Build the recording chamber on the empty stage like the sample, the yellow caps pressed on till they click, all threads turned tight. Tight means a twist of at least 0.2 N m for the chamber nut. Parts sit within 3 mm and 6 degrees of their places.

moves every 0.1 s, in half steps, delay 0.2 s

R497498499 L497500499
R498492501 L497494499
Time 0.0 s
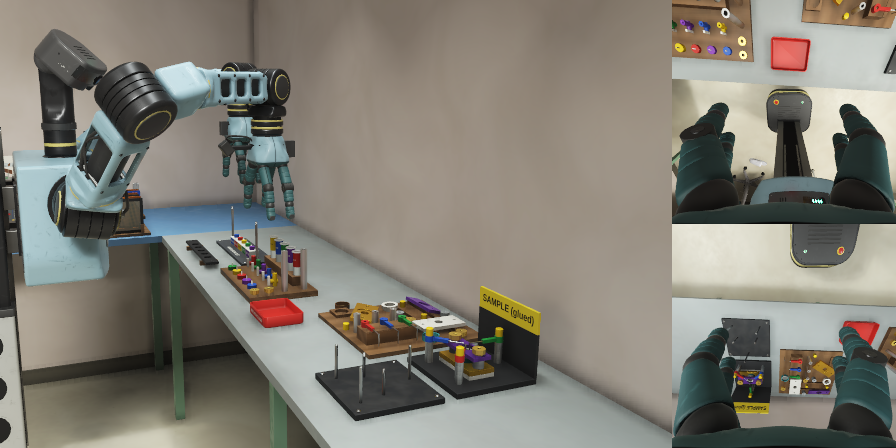C512 R469559570500600500457500590112t519434631i519566631m481566631r481434631e426510507 L446555650500600500543500410112t519566631i519434631m481434631r481566631e381515688

R498478501e501480502 L497480499e502482499
R497462502e501462502 L497460502e502464499
R496448500e501448502 L497446502e500450500
R496444500e501446502 L497444502e500446500
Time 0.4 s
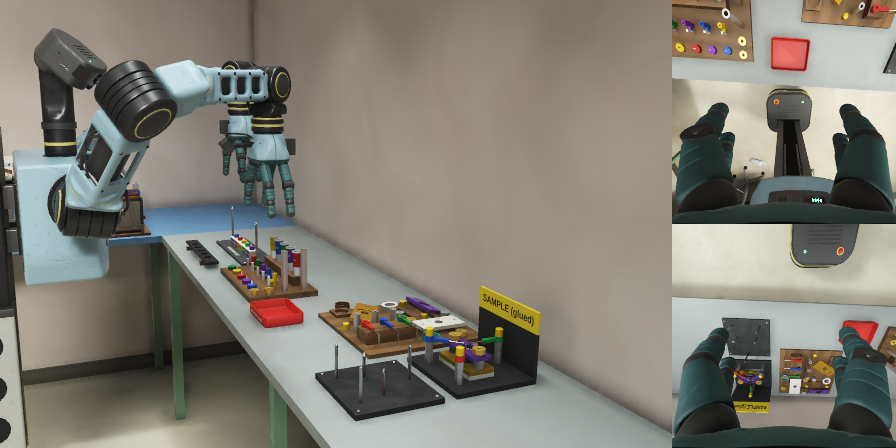C512 R469557570500600500457500590112t519434631i519566631m481566631r481434631e426509507 L446553649500600500543500410112t519566631i519434631m481434631r481566631e381514687

R496450500e503448501 L496452500e501450502
R498468501e503464501 L497470499e501466502
hold
L498496501
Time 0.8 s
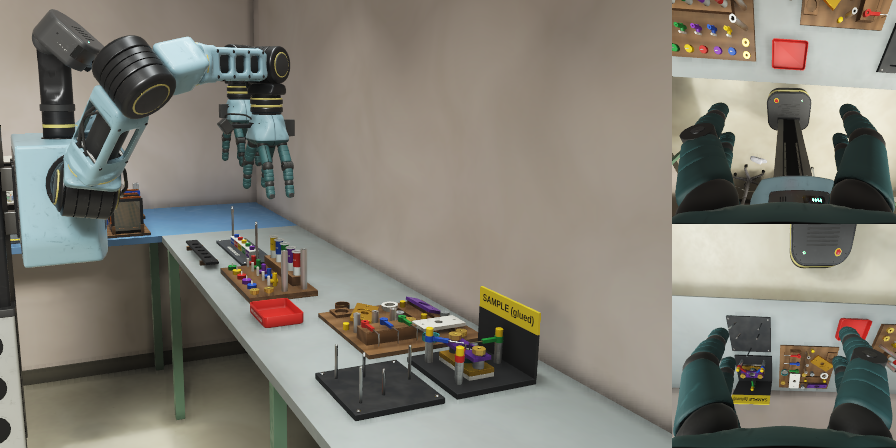C512 R468549570500600500457500590112t519434631i519566631m481566631r481434631e426500507 L446544650500600500543500410112t519566631i519434631m481434631r481566631e381505687

hold
hold
hold
R496498500 B501499498
B507495491
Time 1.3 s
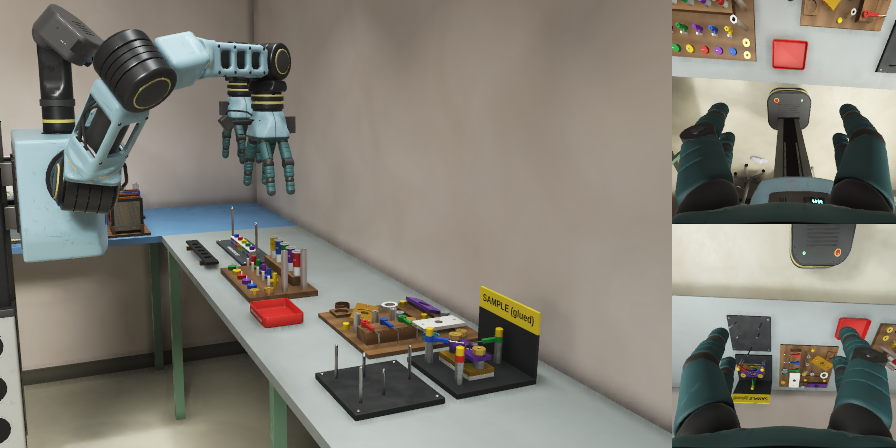C512 R469548570499600500457500590112t519434631i519566631m481566631r481434631e427498507 L446543650500600500543500410112t519566631i519434631m481434631r481566631e381503688

B516489478
B526481465
B534474453
B541468443
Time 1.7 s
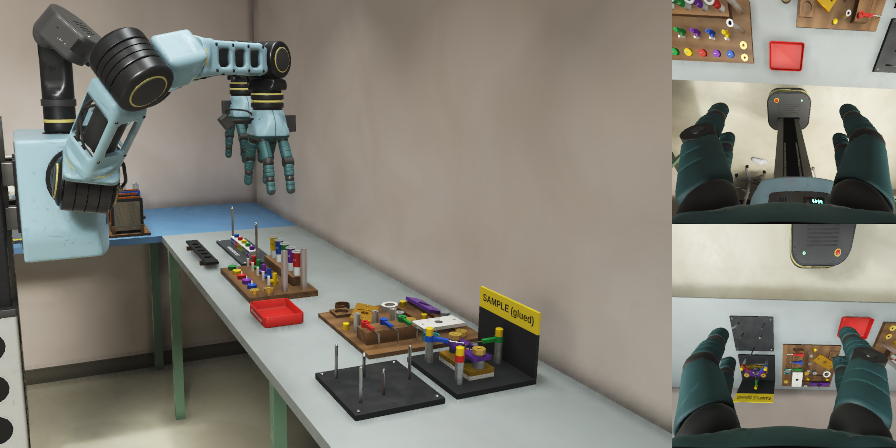C512 R470547567500600500459500591112t519434631i519566631m481566631r481434631e428498504 L450543647500600500541500409112t519566631i519434631m481434631r481566631e388503686

B546463434
B550459429
B553457426
B554457424
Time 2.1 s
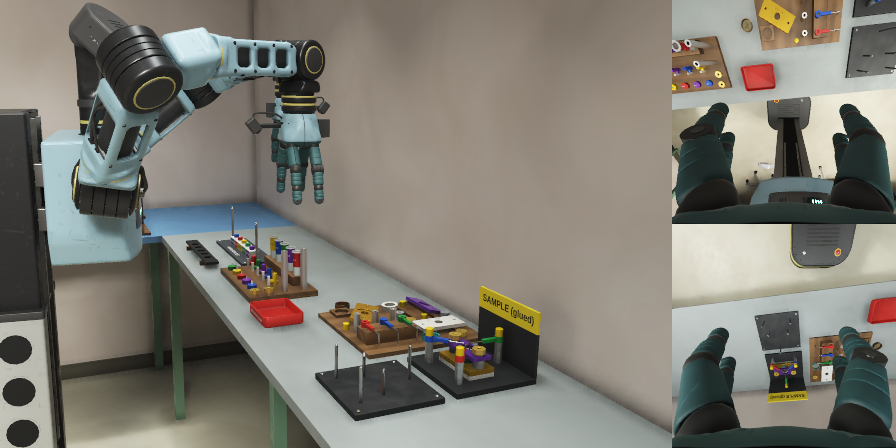C512 R486548544499600500474500597112t519434631i519566631m481566631r481434631e433498488 L479543626500600500526500403112t519566631i519434631m481434631r481566631e422503674

B552458425
B549460429
B545464436
B540469444
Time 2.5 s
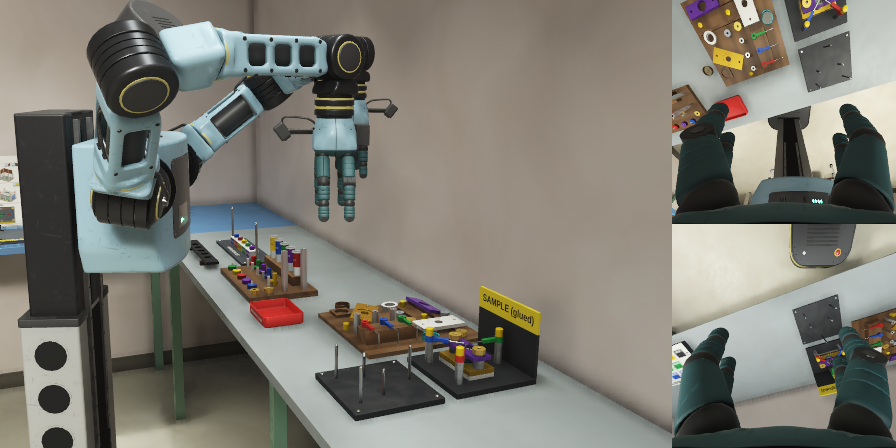C512 R501548507499600500496500600112t519434631i519566631m481566631r481434631e436498465 L512543589500600500504500400112t519566631i519434631m481434631r481566631e466503649

B533475454
B525481466
B515489479
B506496491
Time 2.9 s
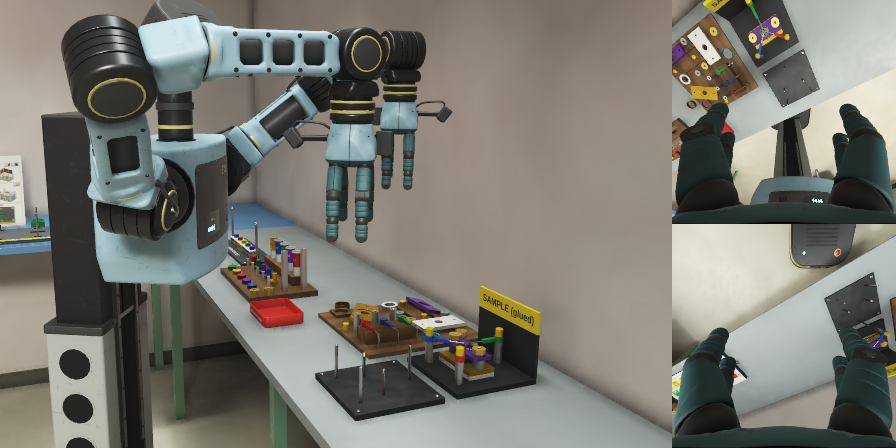C512 R506548478500600501512499599112t519434631i519566631m481566631r481434631e435498447 L530543556500600501487501401112t519566631i519434631m481434631r481566631e496503624

hold
hold
hold
hold
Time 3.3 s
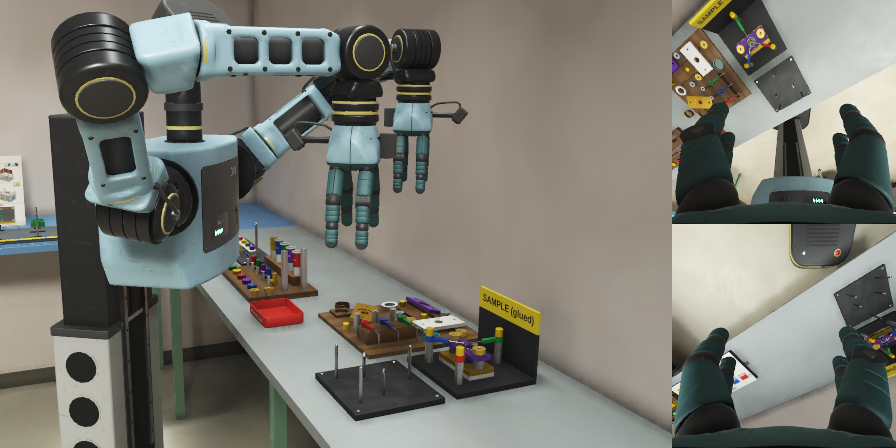C512 R506548472500600500516500599112t519434631i519566631m481566631r481434631e434498444 L533543549500600500483500401112t519566631i519434631m481434631r481566631e502503618

hold
hold
hold
L497500507t500499500i500501500m500501500r500499500
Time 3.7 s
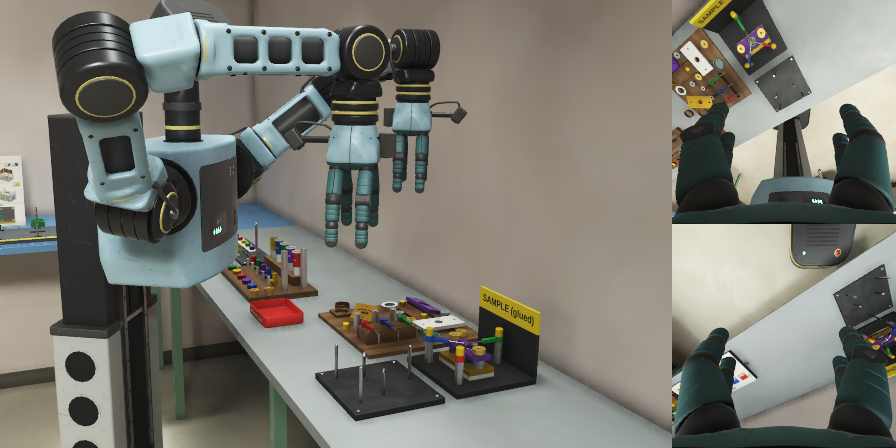C512 R506548471499600500516500599112t519434631i519566631m481566631r481434631e435498444 L533543549500600500484500401112t519566631i519434631m481434631r481566631e502503618

L503512519500496500500t500488500i500512500m500512500r500488500
L511526536500492500500
L518546562500488500500t500489500i500511500m500511500r500489500
L526562585500484500500t500489499i500511499m500511499r500489499
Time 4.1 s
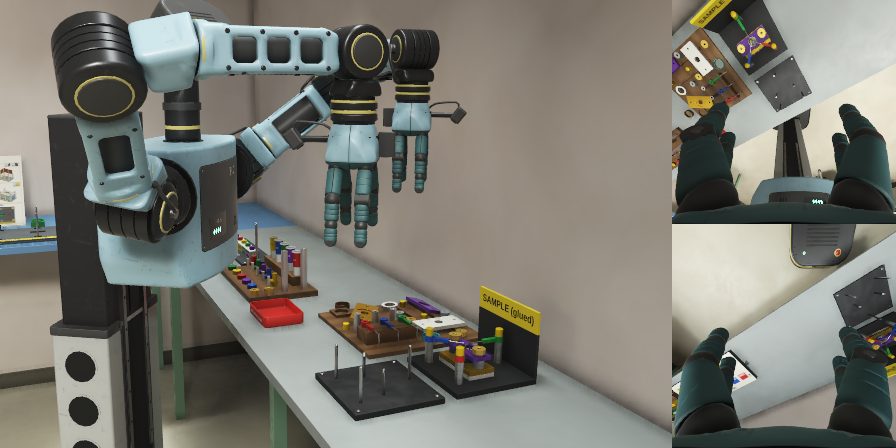C512 R506548472500600500516500599112t519434631i519566631m481566631r481434631e435498444 L533544550500600500484500401111t519563631i519436631m481436631r481564631e502503618

L530576602502480499500t500489500i500511500m500511500r500489500
L533580610502478499500t500488500i500511500m500511500r500489500
L534584612502478499500t500495501e487540584
L534584612502478499500t500480498i500531496m500531496r500469496e484540579
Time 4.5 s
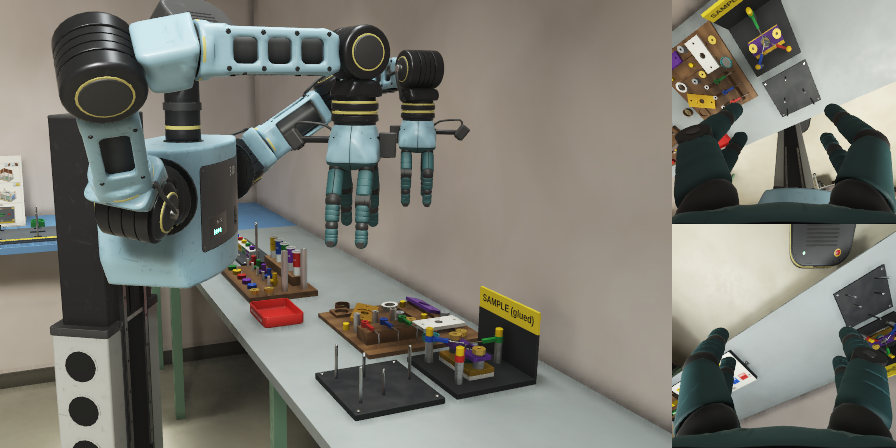C512 R506548472500600500516500599112t519434631i519566631m481566631r481434631e435498444 L537553562500600500492500400081t519548631i519451631m481451631r481549631e502508629

L534584612502478499500t500495500i500508500m500508500r500492500e481542574
L534586612502476499500t500478496i500532493m500532493r500468493e479546571
L535586613502476499500t500508501i500488501m500488501r500512501e479548563
L535586613502476499500e479546556
